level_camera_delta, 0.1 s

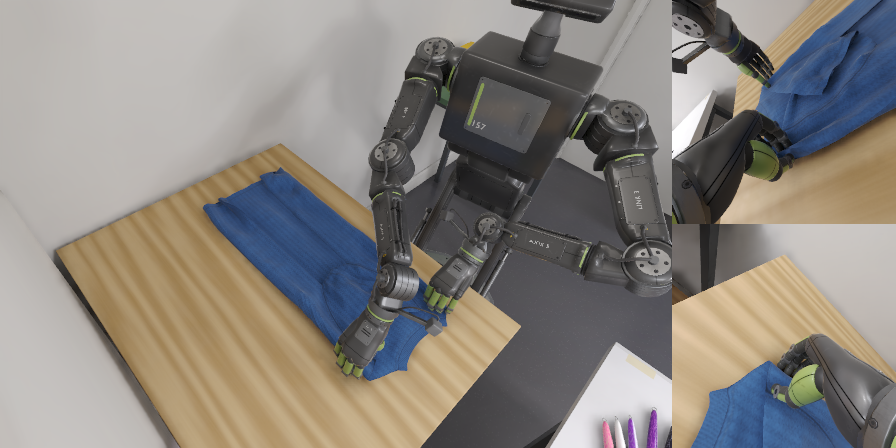R 114 858 381, 5 100 6, -65 8 -75, 23, tips 15 28 125, 21 67 126, 4 64 125, -12 65 121, -28 67 109. L 298 859 552, -5 100 -6, 72 8 69, 8, tips 16 -37 123, 21 -60 125, 4 -60 125, -12 -58 121, -28 -59 109. Base. Camera 875, 5 74 68, 100 -6 0

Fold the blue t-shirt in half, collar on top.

R504505505501500500490t500506500i500493500m500495500r500495500l500495500 L498504498501500499492t504467483i499519492m500510496r500500500l500501500 B500500500
